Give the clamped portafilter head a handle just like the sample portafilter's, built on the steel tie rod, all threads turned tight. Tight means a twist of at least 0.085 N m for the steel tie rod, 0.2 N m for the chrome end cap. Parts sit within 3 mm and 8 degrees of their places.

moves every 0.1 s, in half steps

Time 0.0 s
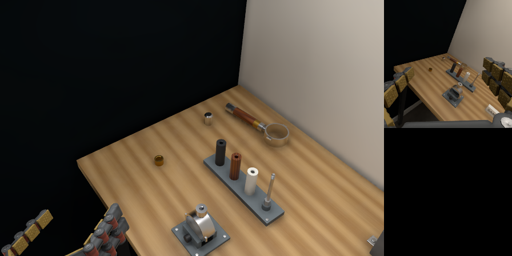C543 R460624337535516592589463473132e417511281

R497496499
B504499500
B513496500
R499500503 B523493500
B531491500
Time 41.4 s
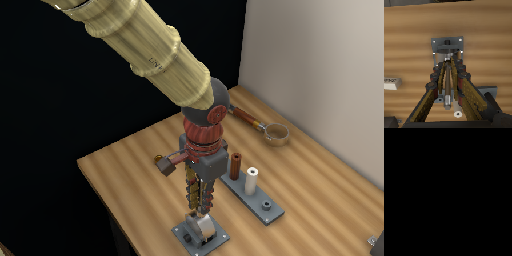C543 R507668374500600500452500588012e446519341

R496498500500610500500
R496498500500608500500
R496498500502608499500
R496498500502608499500
R497498499500610500500
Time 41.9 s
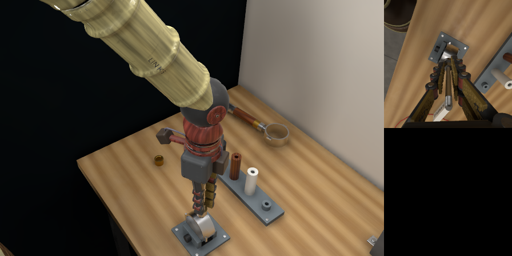C543 R506669373500600500550500587013e446519341

R498498501500610500500
R498498501502610499500
R498496501502608499500
R498496501502608499500
R497496499500610500500
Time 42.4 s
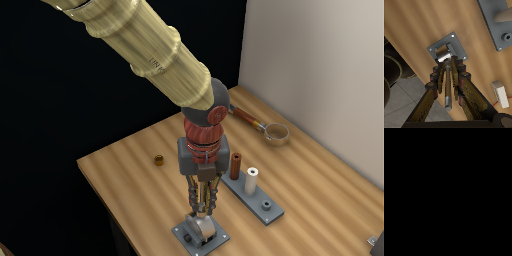C543 R506669374500600500600500502013e447519341

R497496499500610500500
R497496499502610499500
R499496498501602497500
R499496498500564500500
R497496499498524501500
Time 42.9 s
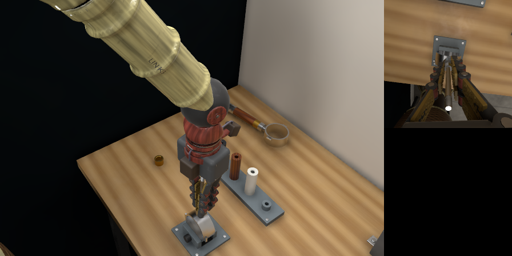C543 R506669374500600500572500430013e447519341

hold
hold
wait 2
R497496499500516500500
R497496499500528500500
R497496499500522500500
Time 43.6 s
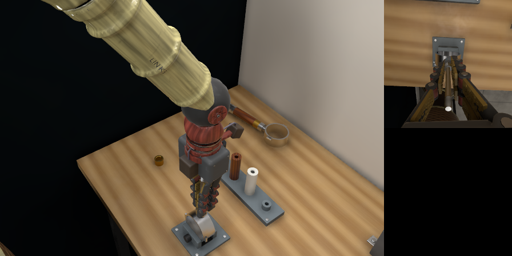C543 R507669374500600500564500423013e447519341

hold
hold
R497496499500502500529
hold
hold
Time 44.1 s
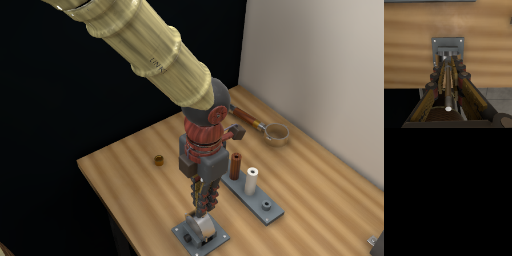C543 R506669374500600500561500421014e447519341

hold
hold
hold
hold
hold
R497496499
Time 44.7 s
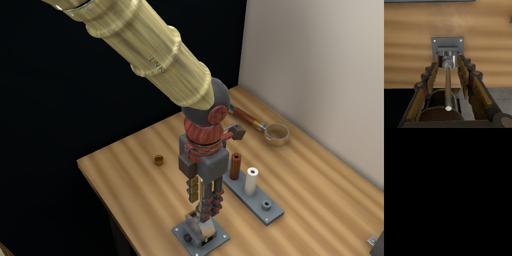C543 R506669374500600500560500420041e447519341

R497488499499494498500
R497474499499484498500
R497456499500466500500
R497442499500446500500
R497432497500422500500
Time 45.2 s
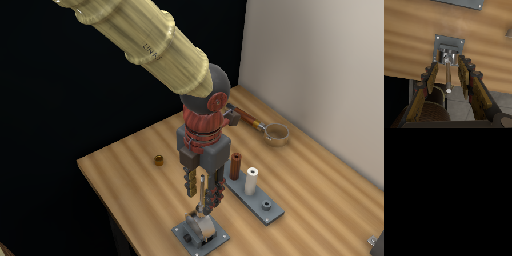C543 R506661374500600500578499438041e442515339

R497424499500404500500
R498420501498396501500
R496424502496394502500
R493434510495394503500
R487450519489392501500
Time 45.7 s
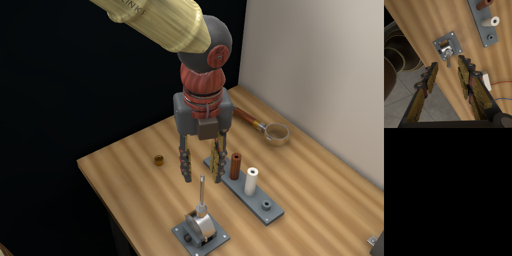C543 R506641374501600499596500529041e433507335

R480466533484394499500
R474482543479396498500
R470496549475396498500
R471508551472396497500
R470518549472396497500
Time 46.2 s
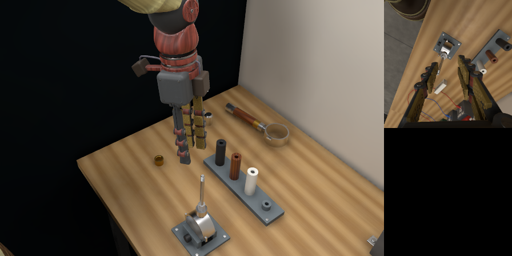C543 R500638386511598483528514595041e428507343

R471526547473396499500
R473532546471398500500
R474536545470398501500
R476540544468398502500
R475538542467398500500
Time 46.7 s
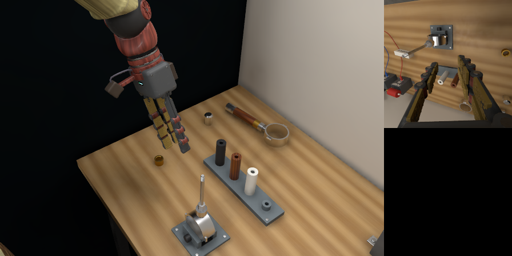C543 R492648399532592476439539568041e424511355

R474536545467400500500
R474536545465400501500
R475538542464400499500
R476536544464400499500
R476538544462400498500
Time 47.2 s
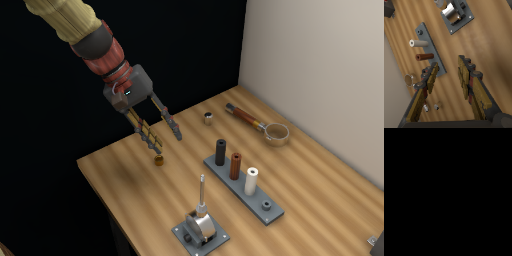C543 R486657411550585485414548485041e420516365

R475540542461400496500
R478542539462402493500
R479544536461402492500
R482548533460402490500
R483550530462404489500
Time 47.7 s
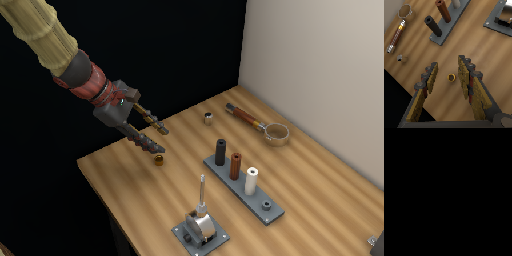C543 R480671424560580508479525405041e418524372

R486546526466414489500
R490538520472426491500
R494524511481448493500
R498514505489468494500
R499504503495484498500
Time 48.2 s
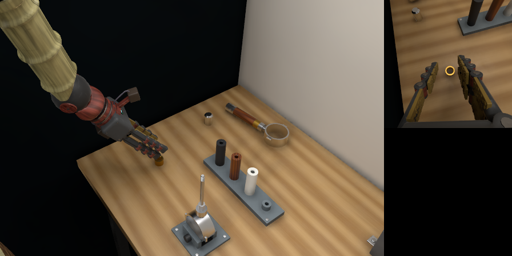C543 R477681429556579524539500408041e420530374

R500498500500496500500
hold
hold
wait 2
R502496495
R504496494
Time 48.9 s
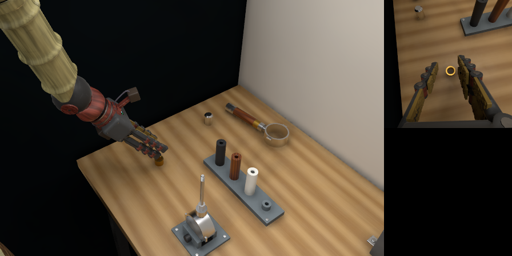C543 R477681429556579525540500409041e420530374

hold
hold
hold
R501506497
R504514498
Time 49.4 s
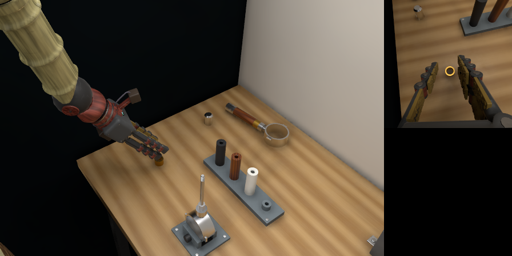C543 R477683429556579525540500409041e420531374

R507526497
R506534495
R506536495
R505532496
R501520497
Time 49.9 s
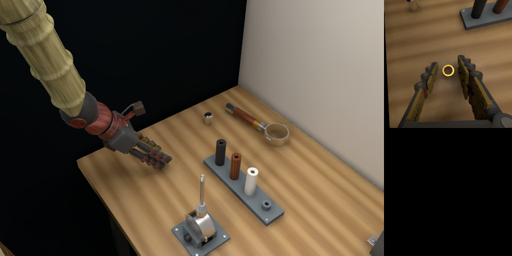C543 R479692429556579524540500408041e423538377

R498508496
R499500498
hold
hold
R501498497500500500476
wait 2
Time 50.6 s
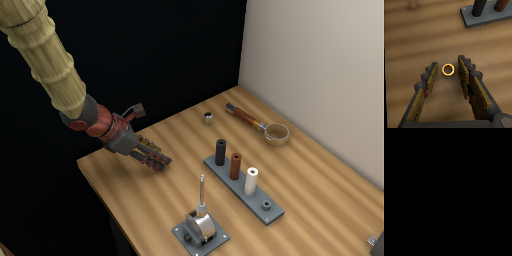C543 R479693429556579524540500409041e423540378

hold
hold
hold
hold
hold
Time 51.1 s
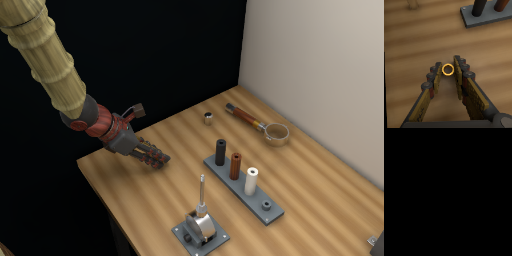C543 R479693429556579524540500409024e423540378

hold
hold
R501488497
R500474496
R500452496
R501434493500502500500
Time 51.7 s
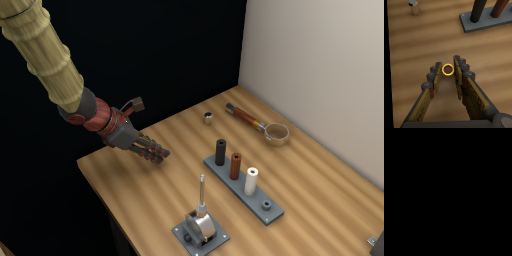C543 R479686429556579525540500409024e422536376

R505420487500506500500
R510412480500508500500
R515412466500512500500
R521416455500516500500
R526422442498516501500
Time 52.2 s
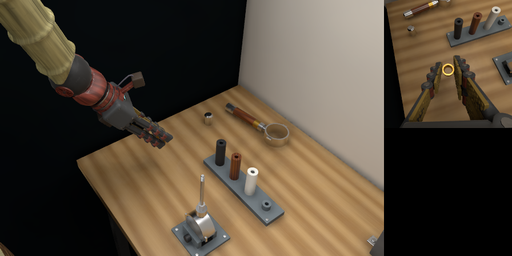C543 R482664421558579519531501405024e419518364

R531428433498516501500
R532430430499518498500
R533430428499520498500
R533430428497518499500
R534430429498518501500
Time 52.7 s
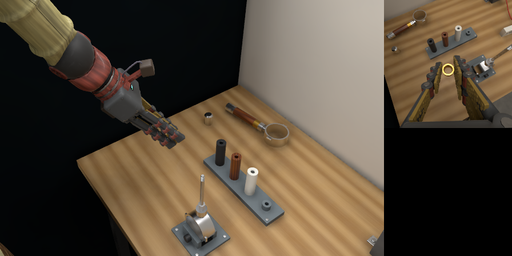C543 R491645402560579510516500401024e416504348

R533436428500518500500
R534444425499518498500
R536458420499518498500
R537472419498516501500
R535488424498512501500
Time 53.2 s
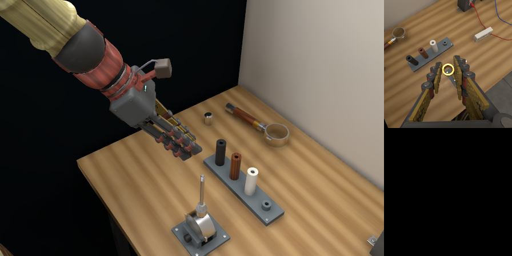C543 R500634382560580501502500400024e413497335

R530500436499510498500
R520502453
R511502471499504498500
R504498485
hold
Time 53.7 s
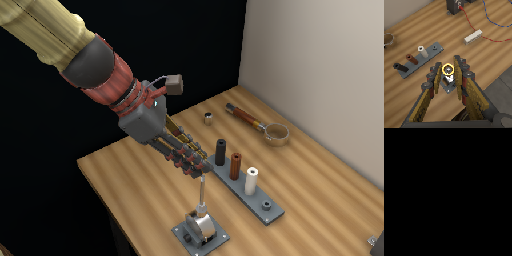C543 R504635373561579499498500400024e414497331

hold
hold
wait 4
R501502497
R504508498
R505518497
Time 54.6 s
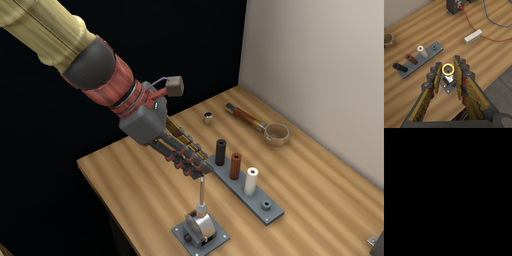C543 R504636373561579498498500400024e415498332

R505530497
R505548497
R505562497
R501568497
R499568498
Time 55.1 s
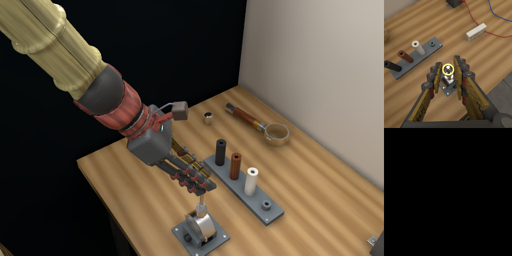C543 R506651373561579498497500400024e423506339

R499558498
R497548497
R497536497
R499526498
R499518498
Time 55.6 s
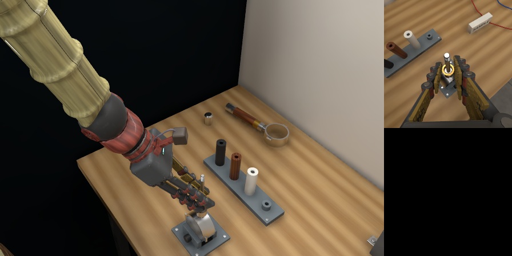C543 R506664373561579498497500400024e428515344

R499514498
R499508498
R499502498500500500516
R499500498
hold
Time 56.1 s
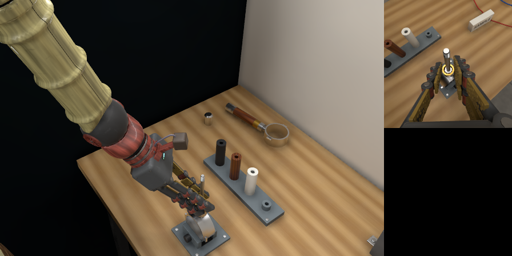C543 R506666373561579498497500400024e429517345

hold
hold
hold
hold
hold
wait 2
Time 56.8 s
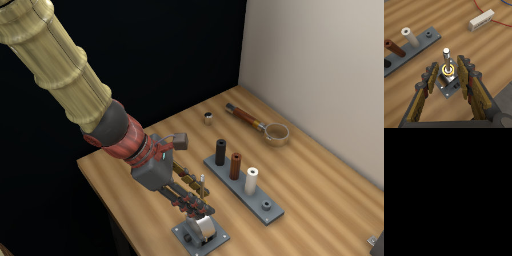C543 R506667373561579498498500400040e429517345

R499486498
R499472498
R499450498
R498430496
R499410498
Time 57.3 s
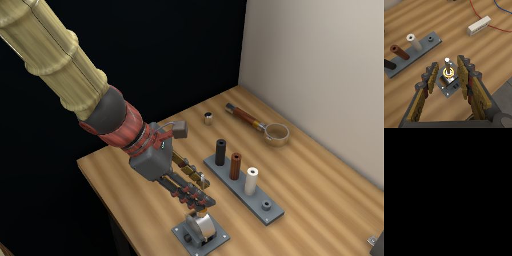C543 R506659373561579498498500400040e425510341

R501402502
R506410513500498500500
R515428528500496500500
R525460546498492501500
R533490562500490500500
